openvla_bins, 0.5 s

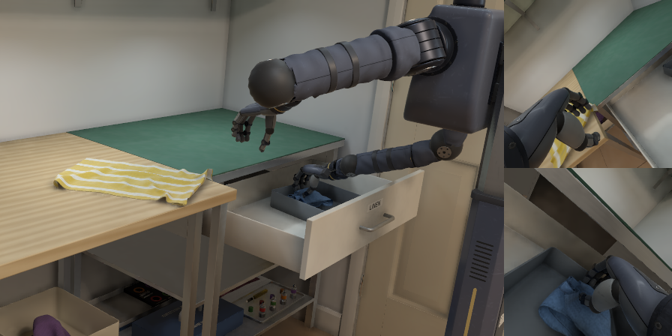R 166 79 2192, -39 77 50, -64 -62 45, 19, tips 14 30 124, 21 64 125, 4 65 125, -13 64 122, -28 66 110. L 5 -69 1680, -22 90 39, 68 43 -60, 48, tips 15 -15 124, 21 -79 126, 4 -79 125, -12 -79 122, -28 -81 109. Base. Camera 1336, 9 -95 -28

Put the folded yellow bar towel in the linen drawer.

135 112 119 127 128 127 43 129 128 128 128 128 128 128 127 128 129 128 128 129 128 128 128 128 128 128 128 128 128 128 128 128 128 128 128 128 128 128 128 128 128 128 128 128 128 128 128
